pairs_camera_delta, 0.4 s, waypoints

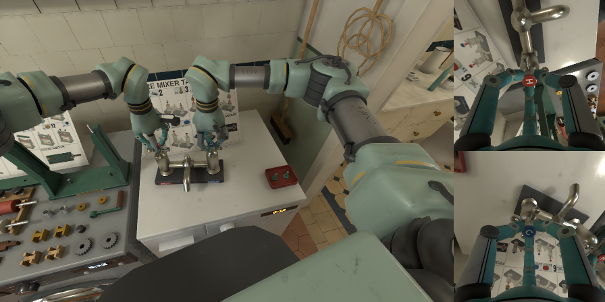R -53 -24 637, 0 65 76, -100 -5 4, 18, tips 0 -18 146, 15 8 146, -15 8 146. L -233 -18 633, 0 66 75, 37 70 -61, 18, tips 0 17 147, 15 -9 146, -15 -8 146. Base. Head -22 49. Camera 1488, 0 -66 -75

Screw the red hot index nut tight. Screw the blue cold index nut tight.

R: position x=+0 y=+0 z=-1 rotation rx=-0.1 ry=+1.7 rz=+2.0 grip=-14 thumb thumb_x=+0 thumb_y=+2 thumb_z=-2 index index_x=-4 index_y=-2 index_z=-2 middle middle_x=+3 middle_y=-2 middle_z=-2 | L: position x=+0 y=-1 z=+0 rotation rx=-0.1 ry=+1.8 rz=+2.1 grip=-15 thumb thumb_x=+0 thumb_y=-5 thumb_z=-2 index index_x=-5 index_y=+4 index_z=-2 middle middle_x=+7 middle_y=+3 middle_z=-3 | base forward=+0 left=+0 turn_left=+0.0 | head pan=+0.1 tilt=+0.0
